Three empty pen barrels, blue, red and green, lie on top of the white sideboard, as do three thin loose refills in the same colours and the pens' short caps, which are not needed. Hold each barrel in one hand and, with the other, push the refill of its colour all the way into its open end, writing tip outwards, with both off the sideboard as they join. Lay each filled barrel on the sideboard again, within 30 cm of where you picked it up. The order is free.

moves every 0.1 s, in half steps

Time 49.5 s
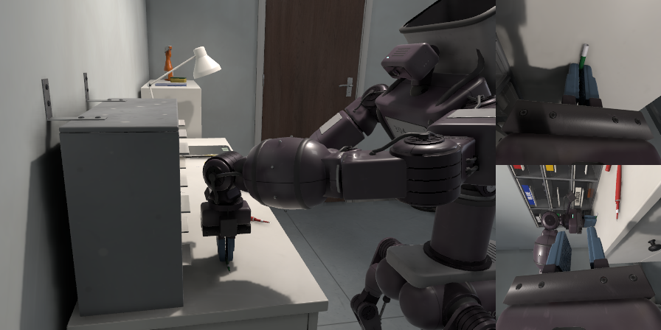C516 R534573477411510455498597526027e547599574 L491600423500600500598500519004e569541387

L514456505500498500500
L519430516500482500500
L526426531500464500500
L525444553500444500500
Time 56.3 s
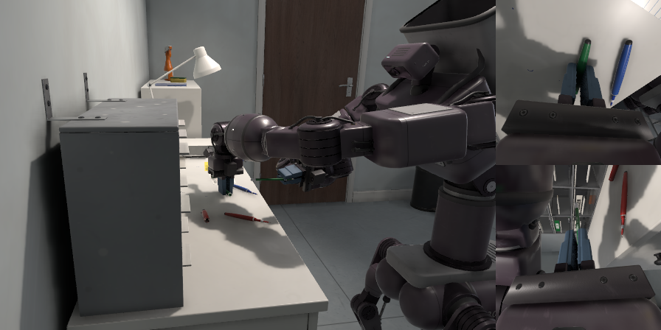C516 R524573476411510455498597526005e544595576 L486600520500600500590500543010e542545454

hold
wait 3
L500476500e498480497
L500450497500496500500e496466491
L500426483500480500500e496458478
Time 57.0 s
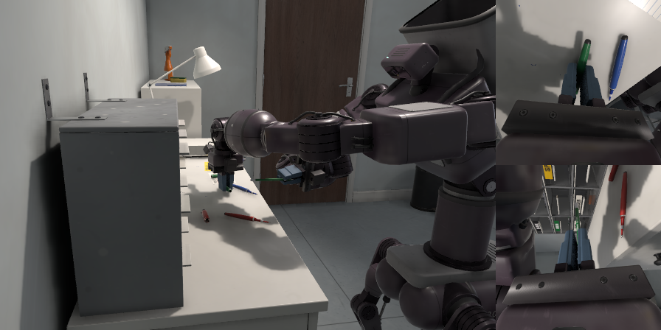C516 R523573476411510455498597526005e543595576 L486597520500600500590500543010e541541453

L502424466500460500500
L499444438500440500500
L498466418500426500500
L500478407500420500500
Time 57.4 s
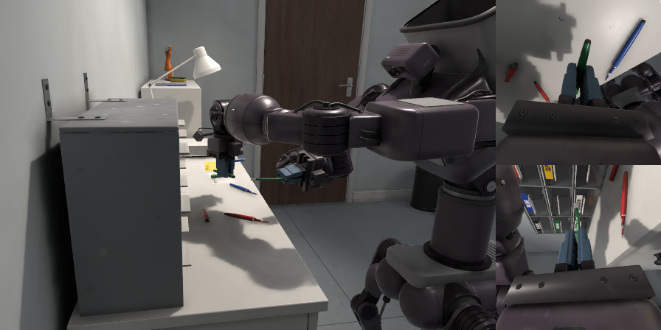C516 R524572476411510455498597526005e544595577 L486584510499600500570500572010e542536441

L500480410500418500500e515488421
L500482407500420500500e519486426
L500482404499424498500e522488426
R497500500 L502480403500440500500e526490428
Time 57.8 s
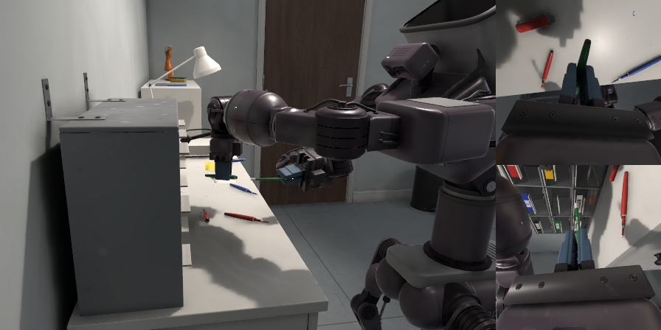C516 R524572476411510455498597526005e543595576 L486579487499600500510500599010e546533424

R492502499 L506484408500458500500e528490431
R489500498 L517484430500478500500
R492500499 L529490455
R493500500 L521498482
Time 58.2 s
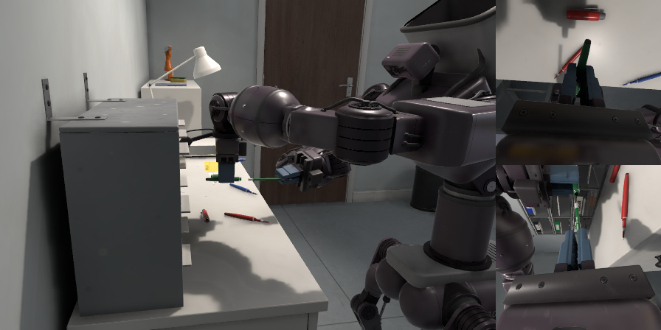C516 R522572476411510455498597526005e543594577 L488576473499600500490500600010e551532411

hold
hold
hold
L500500500
hold
